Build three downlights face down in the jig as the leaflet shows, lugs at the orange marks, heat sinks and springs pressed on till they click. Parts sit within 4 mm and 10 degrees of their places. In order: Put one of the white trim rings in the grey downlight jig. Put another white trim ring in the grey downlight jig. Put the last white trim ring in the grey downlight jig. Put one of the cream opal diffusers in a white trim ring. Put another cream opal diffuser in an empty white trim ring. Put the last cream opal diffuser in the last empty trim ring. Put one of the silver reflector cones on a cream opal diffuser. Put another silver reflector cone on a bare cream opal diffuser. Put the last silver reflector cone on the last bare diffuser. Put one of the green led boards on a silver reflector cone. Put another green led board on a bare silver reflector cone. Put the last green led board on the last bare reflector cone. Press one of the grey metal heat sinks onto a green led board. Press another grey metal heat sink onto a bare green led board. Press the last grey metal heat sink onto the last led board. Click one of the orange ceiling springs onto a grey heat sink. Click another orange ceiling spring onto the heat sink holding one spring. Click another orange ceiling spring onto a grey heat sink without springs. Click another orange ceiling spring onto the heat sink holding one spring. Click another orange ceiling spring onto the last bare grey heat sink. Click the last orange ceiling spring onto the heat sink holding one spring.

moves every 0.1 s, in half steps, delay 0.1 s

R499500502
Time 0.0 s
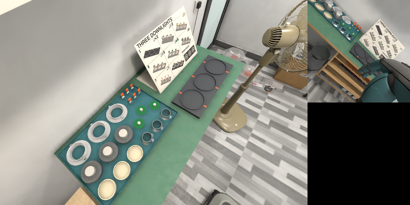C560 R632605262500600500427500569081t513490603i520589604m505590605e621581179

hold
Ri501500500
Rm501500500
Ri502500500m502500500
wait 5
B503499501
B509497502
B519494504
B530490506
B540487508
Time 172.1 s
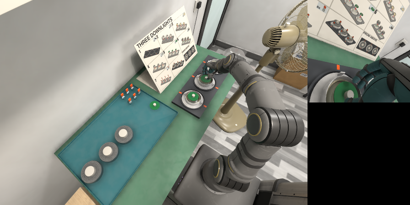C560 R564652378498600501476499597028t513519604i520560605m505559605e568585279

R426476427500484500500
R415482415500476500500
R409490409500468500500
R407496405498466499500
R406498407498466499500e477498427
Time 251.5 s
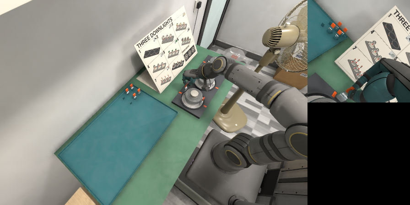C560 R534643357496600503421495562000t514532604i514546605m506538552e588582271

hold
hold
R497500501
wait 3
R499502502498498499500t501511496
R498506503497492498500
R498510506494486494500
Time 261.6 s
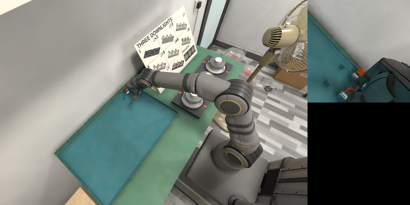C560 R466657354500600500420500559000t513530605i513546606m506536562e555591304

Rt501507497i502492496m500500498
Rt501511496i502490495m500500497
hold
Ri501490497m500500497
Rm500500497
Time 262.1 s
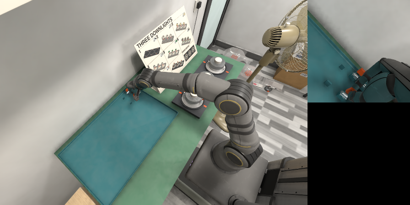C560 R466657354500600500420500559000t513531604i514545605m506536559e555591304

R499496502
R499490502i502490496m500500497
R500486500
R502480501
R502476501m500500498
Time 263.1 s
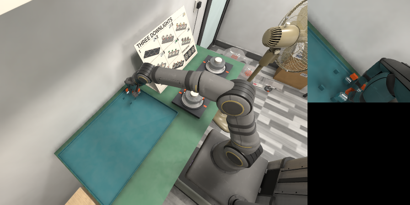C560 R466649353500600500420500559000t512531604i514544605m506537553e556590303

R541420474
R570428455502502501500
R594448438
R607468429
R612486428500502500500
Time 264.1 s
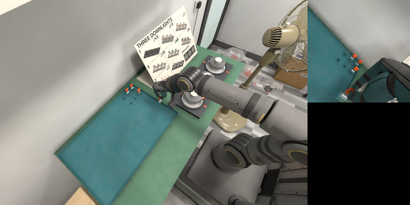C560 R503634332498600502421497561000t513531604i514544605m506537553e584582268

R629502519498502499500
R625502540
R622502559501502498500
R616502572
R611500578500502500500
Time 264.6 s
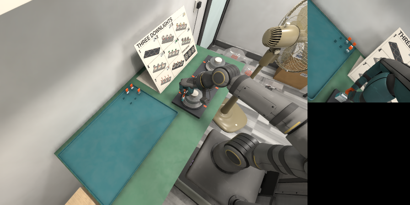C560 R531634338497600502421496562000t513531604i514544605m506537553e594586256

R609500582500502500500t503511496i501491496
R608502583
R608502583503502499500
R608504583503504499500
R608508583
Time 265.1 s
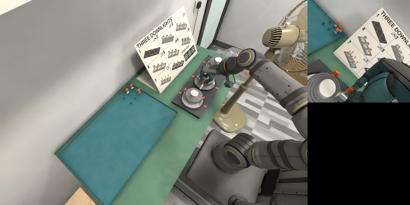C560 R554634355496600503422495562000t514532604i514545605m506537553e595584263

R606518582
R598532577t502509497
R572552558
R544566534
R517562514
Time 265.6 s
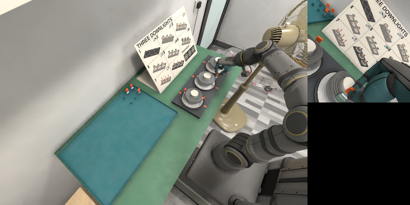C560 R575640370496600503423495563000t514532604i514545605m506537553e589581277

R506548506
R499526502
hold
hold
hold
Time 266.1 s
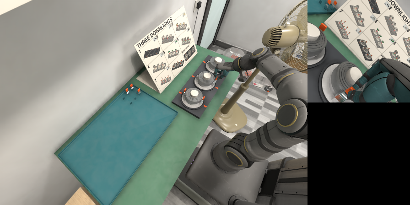C560 R576648371496600504423495563000t514532604i514545605m506537553e586581282

hold
hold
hold
R497500501t501509497i502490496
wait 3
R499500502
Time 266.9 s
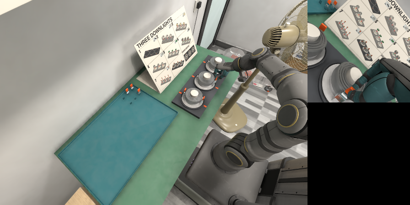C560 R576648371496600504423495564000t514531604i514545605m506537553e586581282

R498502503498496499500
R497504505498492499500
R497506505
R498508503
R499506502
R500506500
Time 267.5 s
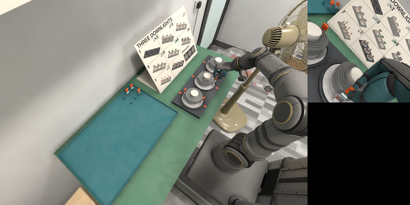C560 R576649372497600503421496561000t514531604i514545605m506537553e584581284

R500506500
R500508500
R499508502
R497508501
R497510501
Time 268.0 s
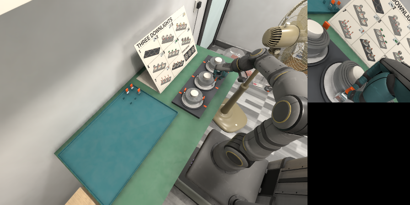C560 R576651372497600503421496561000t514531604i514545605m506537553e584581284

R499510502
R499508502
hold
hold
hold
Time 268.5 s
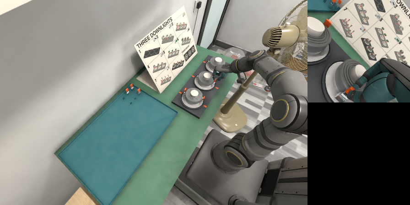C560 R576652372497600503421496561000t514532604i514545605m506537553e584581285

Rt501511496i502487495
R500500500498500499500t501518493i503481491
Rt501519492i503480490
R501504498
R500508500t503519492i503480490
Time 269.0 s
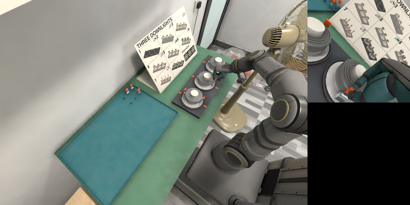C560 R576652372497600502421496561000t513532604i515544605m506537553e583581285

R500512500
R499514502
R500516500
R500518500
R500520500
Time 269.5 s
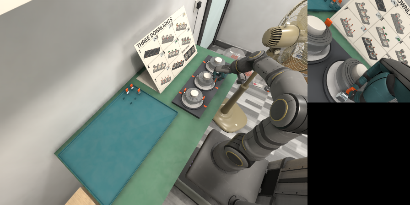C560 R576653372497600503421496561000t512532604i514544605m506537553e583581286

R499522502
R499500502
hold
hold
hold
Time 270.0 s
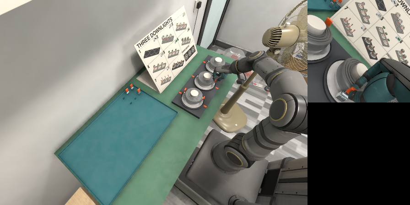C560 R576653372497600502421496561000t512532604i514544605m506537553e583581286

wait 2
R498500499t502511496i502489495
Rt500501500i500499500
R497498501t500499500i500501500
R499496502t500498500i499501500
R499490502t500498500i499501500
R500482500t500498500i499502500
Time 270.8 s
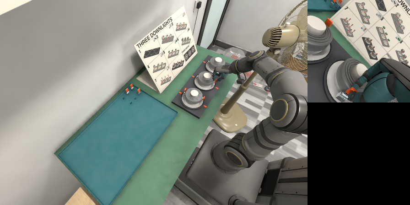C560 R576653371497600502421496561000t512530604i515547606m506537553e583581285

R497472498t501495500i499507499m500499503
R490468493t501496500m500499506
R470464480i499505500m500500504
R449464464m500500503
R424468445m499500502
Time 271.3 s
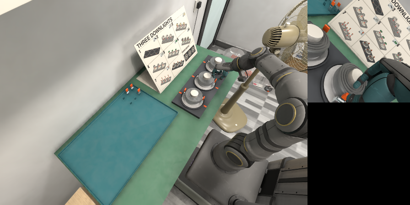C560 R575649371497600502421496561006t513526604i513552605m506536557e586581281

R407478431
R397486424m500500502
R393494422497498501500m500500502
R393496422
R393500422m500500502
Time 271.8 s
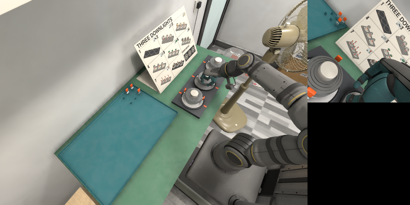C560 R555643356497600502421497561007t513525604i513554605m505536560e595583266

R396500422498500499500
R395500423
R391500425
R387500432
R381500448497498501500
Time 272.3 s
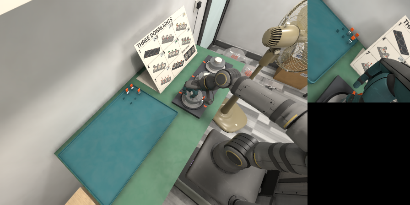C560 R532643339499600502421498561007t513525604i513554605m505536562e596586259

R376500463
R370500486
R370500505
R371500528
R375500547499500502500
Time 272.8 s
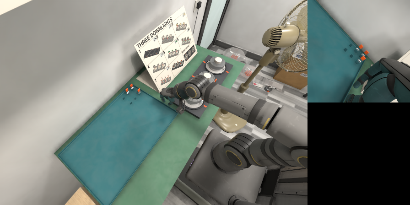C560 R506643331500600501420499560007t513525604i513554605m505536562e586582266

R380500562
R385500572500500500500
R389502577500500500500
R390504578
R392508580
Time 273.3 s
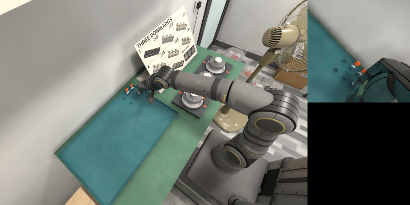C560 R480643343500600500420500560007t513525604i513554605m505536562e568583290

R393512578500500500500
R405522571
R421528561
R448532542
R472530527
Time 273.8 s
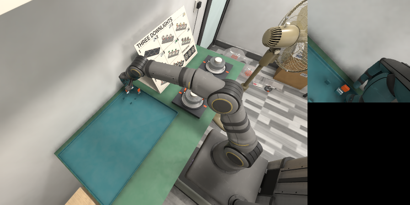C560 R458646358501600499420501560007t513525604i513554605m505536562e549596307

R489520512
hold
R501502503
hold
hold
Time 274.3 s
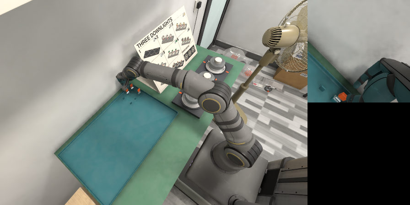C560 R454650361500600499420501560007t513525604i513554605m505536562e545600310

hold
hold
hold
R503498499
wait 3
R499512504
R500522507
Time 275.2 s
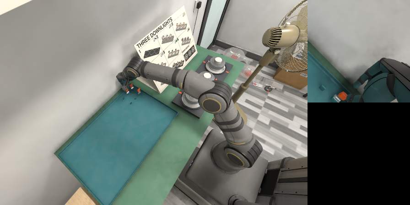C560 R455650361500600500420501560007t513525604i513554605m505536562e546600310

R500534507
R501536506
R501532503502498501500
R502524501
hold
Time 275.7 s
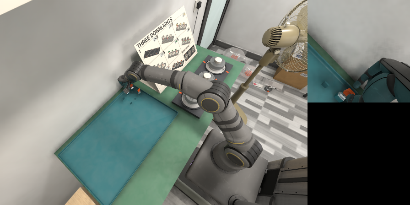C560 R454656362500600500420500560007t513525604i513554605m505536562e545601311

hold
R500500500
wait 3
Rt500501500i500497500
Rt500504500i501495500
Ri501495500
Ri501494500
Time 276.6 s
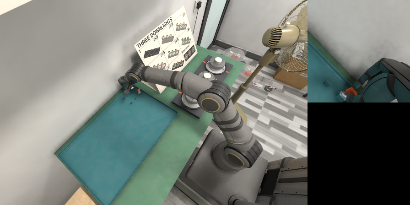C560 R454657362500600500419500559005t513526604i513552606m505536562e545601311

Rt500503500i500495500
Rt500503501i500494500
Rt500503500
Rt500501500
Rt500505498i501493498m500500499
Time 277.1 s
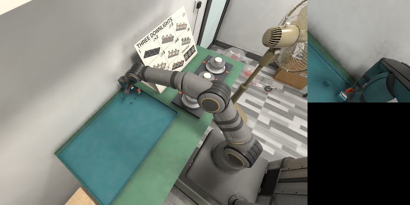C560 R454657362500600500419500559000t513529605i514546606m505536562e545601311

Rt501509496i502490495m500500497
Rt501511496i502489495
Rt501513496i502489496m500500497
Rm500500497
R502496501i502488496
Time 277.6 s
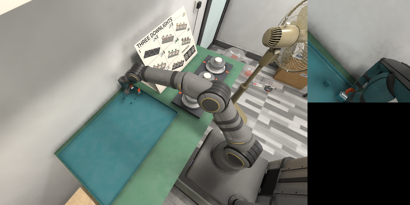C560 R454657362500600500419500559000t513530604i514544605m506536559e545601311

R502492501t501511496m500500497
R502486501
R500480500
R500476500m500500498
R500472500
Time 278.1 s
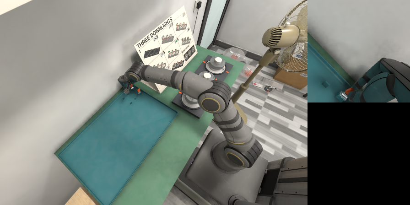C560 R455656362500600500419500559000t513531604i514544606m506536555e546600311

R502468501
R502460501
R506442499t502511496m500501499
R516426491
R542420473
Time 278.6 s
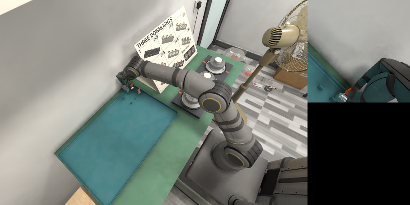C560 R455648362500600500420500559000t512531604i514544606m506537554e546600310

R570428453
R594446438499502502500
R607466429
R612484425500502500500
R613494424
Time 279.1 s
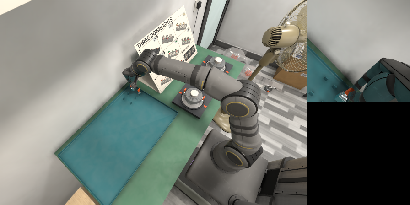C560 R469634352499600501420498560000t512531604i514544606m506537553e560587299

R615500425500502500500
R617500429
R622502439
R625500456e571510389
R628500484500500500500
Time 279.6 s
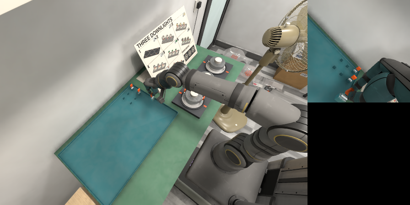C560 R494633336498600502421497561000t512531604i514544606m506537553e579581274

R628500513
R620502546500502500500
R610502573
R598502594
R588502606
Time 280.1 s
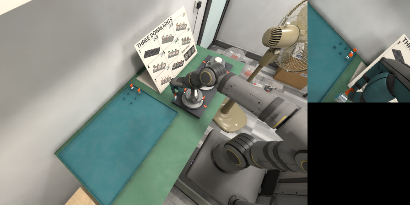C560 R520633339497600502421496561000t512531604i514544606m506537553e590584261

R582502612500502500500
R578502614502502501500t503511496
R577502611
R577504611
R577510611
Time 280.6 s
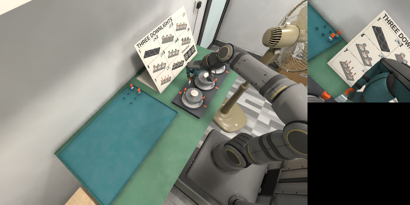C560 R537634360496600502421496562000t513531604i514544606m506537553e586581273

R574518609503502499500
R563532592
R549542571
R529544543
R513538520
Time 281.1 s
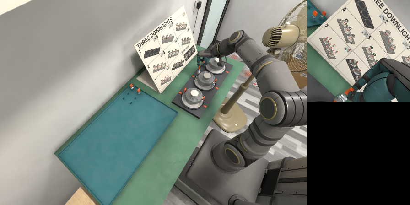C560 R554638383496600503422495562000t513531604i514544606m506537553e578582291

hold
R500510500
hold
hold
hold
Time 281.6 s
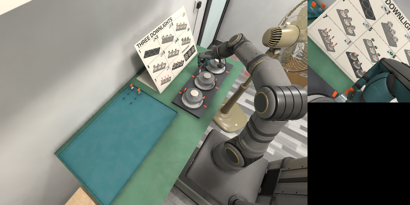C560 R555643386496600503422495562000t513531604i514544606m506537553e577582294

hold
hold
R497500501
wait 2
R497502501
R496504502502498504500
R496506502503498507500
R498506503503496507500
R498508503501498506500
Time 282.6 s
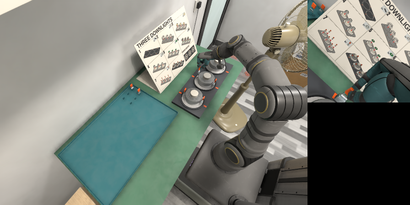C560 R555644386494600504422492561000t513531604i514544606m506537553e577582294

R498510503
R499514502
R500514500
R500514500
R499512502
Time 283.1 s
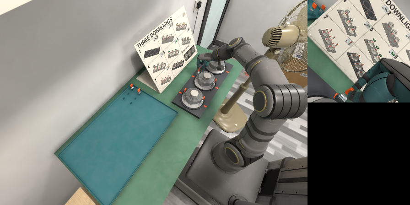C560 R555647386492600504421491561000t513531604i514544606m506537553e577583295

R499514502
R500514500
R500512500
R500508500
R499506502
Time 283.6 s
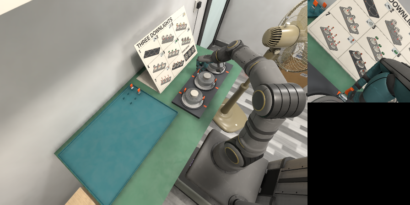C560 R555649386492600504421491561000t513531604i514544606m506537553e576583296

R499506502
R499508502
R500508500
R500510500
R500510500
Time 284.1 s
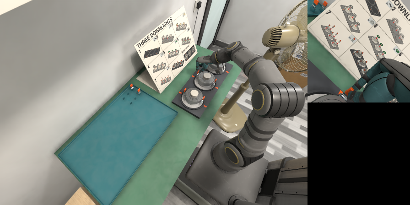C560 R555651386492600504421491561000t513531604i514544606m506537553e576583297

R499510502
hold
hold
hold
Rt502513496i503485494
R501500498t503520492i504479490
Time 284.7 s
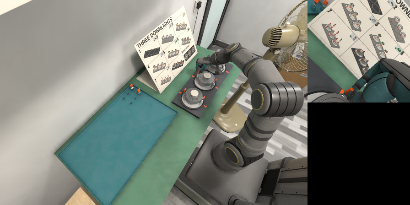C560 R555653386492600505421491561000t513531604i514544606m506537553e576583297

R501500498502498501500t503521491i505478489
R501504498t503522491
R500508500
R500512500
R500514500
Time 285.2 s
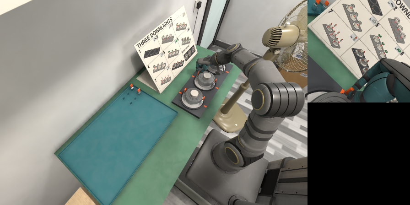C560 R555653386491599505421490560000t513532604i514544606m506537553e576583297

R499518502
R499520502
R497522501498500499500
R497522501
R499500502t502520491i504476488
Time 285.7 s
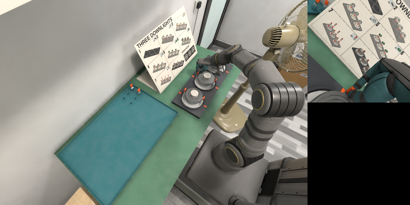C560 R555654386491599506421489560000t513533604i514545606m506537553e576583297

hold
hold
R497502501500500500500
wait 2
R497500501t501510496i501488495
R497498501t500501500i500501500
Rt500499500
R497496501t500499500i500502500
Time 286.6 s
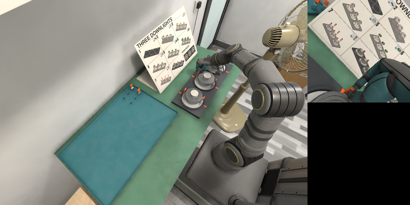C560 R555653386491599505421490560000t513531604i514545606m506537553e576583297

R497488501t500499500i500502500
R498480499t500498500i500502500
R497472498t500493500i499508500m500500503
R492468490t501493500i499507500m500500504
R478466468t501496500i499505499
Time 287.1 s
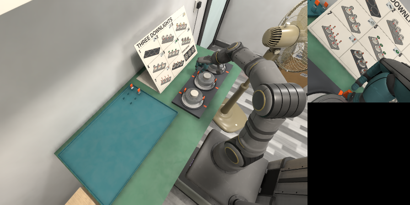C560 R555651386491599505421490560002t512529604i514548606m506537553e577583296

R460466445t500501500m500499506
R442472418498500499500t500502500
R431480401497500498500
R423488391498500496500m500500502
R423494389496500495500
